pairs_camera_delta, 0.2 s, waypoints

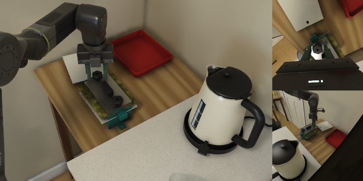R -131 -52 1033, -3 68 73, 100 -4 8, 43. Camera 838, 3 -68 -73

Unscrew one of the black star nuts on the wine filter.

position x=+0 y=+0 z=+0 rotation rx=-0.3 ry=+4.1 rz=+4.4 grip=-17
